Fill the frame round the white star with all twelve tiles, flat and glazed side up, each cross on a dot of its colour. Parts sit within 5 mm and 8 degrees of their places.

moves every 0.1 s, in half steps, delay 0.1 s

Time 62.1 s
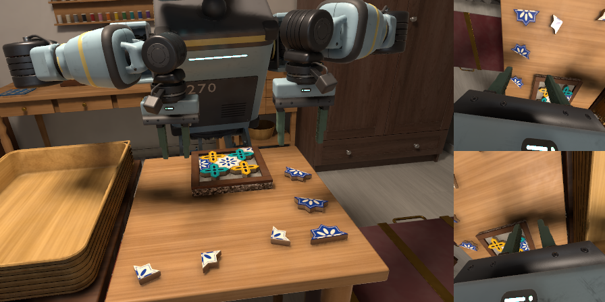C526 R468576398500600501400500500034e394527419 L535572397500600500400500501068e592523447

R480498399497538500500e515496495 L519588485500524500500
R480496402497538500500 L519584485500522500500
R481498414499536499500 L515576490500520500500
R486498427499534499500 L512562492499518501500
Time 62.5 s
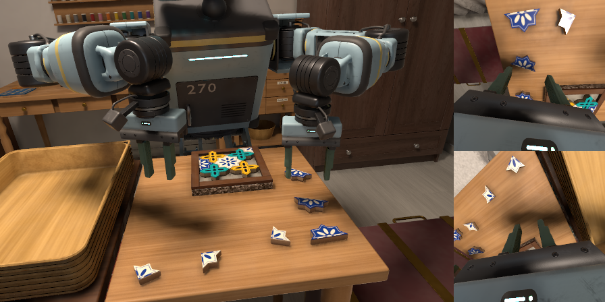C526 R463576376500600501404500528034e398527418 L539591394500600501402500519068e594532448

R490498444497532500500 L508548494499514501500
R493498461499528501500 L506536497500508500500
R496500480499516501500 L501524499
R498500493 L500514500
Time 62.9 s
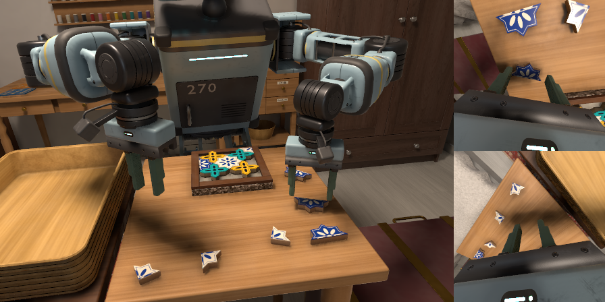C526 R461576365500600501412500548034e404527416 L541600393500600500404500527068e594538448

L500508500
L500506500
hold
hold
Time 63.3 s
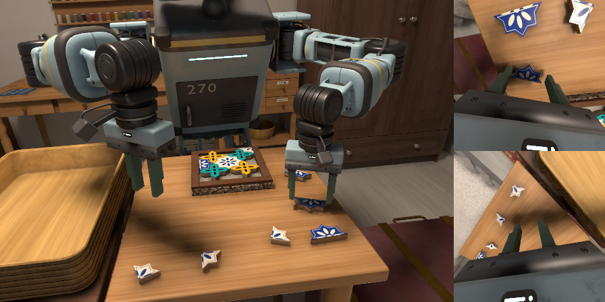C526 R461576365500600500413500549034e404527416 L541602393500600500404500527068e594539448

hold
L503508500
L503518500
L503522500
L500518500
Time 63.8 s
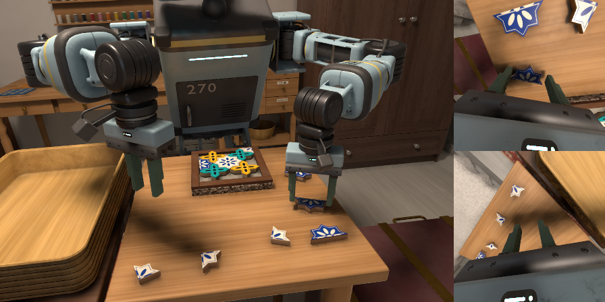C526 R461576365500600500413500549034e404527416 L541604393500600500404500527068e594540448

L500512500
hold
hold
L500500500500502500475
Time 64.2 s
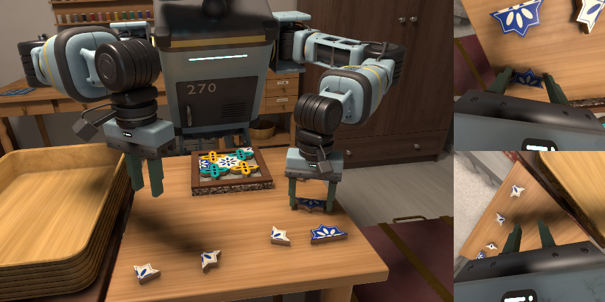C526 R461576365500600500413500549034e404527416 L541607393500600500404500527068e594542448

hold
hold
hold
L500498500
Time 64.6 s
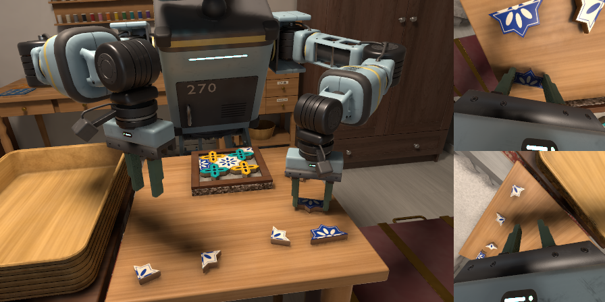C526 R461576365500600500413500549034e404527416 L541607393500600500404500528054e594542448

L500486500
L499472501
L493454507499498499500
L485442519
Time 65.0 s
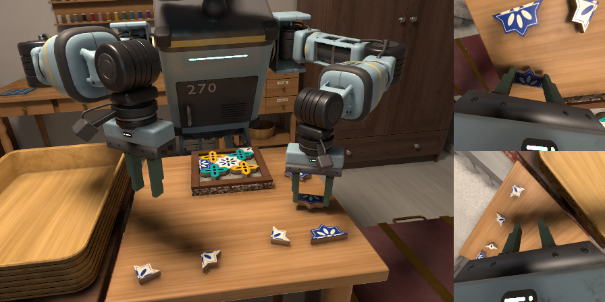C526 R461576365500600500413500549034e404527416 L541603393500600500404500528054e594540448

L469444539500496500500
L451456561500492500500
L440474576500490500500e499480499
L436488580501488501500
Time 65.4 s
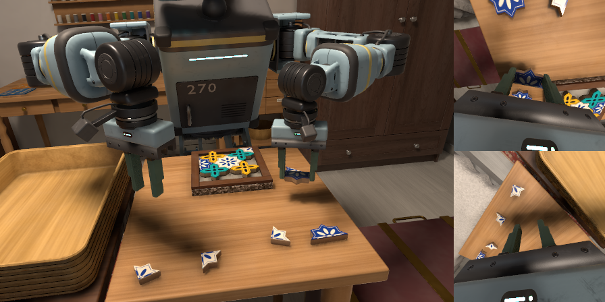C526 R461576365500600500413500549034e404527416 L533592403500600499403501523054e595535449

L435498581501486501500
L435500581500484500500
L435500581501484499500
L435500581503482500500
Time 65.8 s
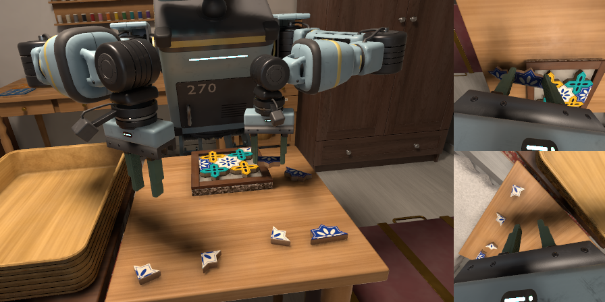C526 R461576365500600500413500549034e404527416 L519591420500600499401501513054e592534447

L435502581501482501500
L436502580500482500500e451496476
L440502576500484500500
L443500570500486500500
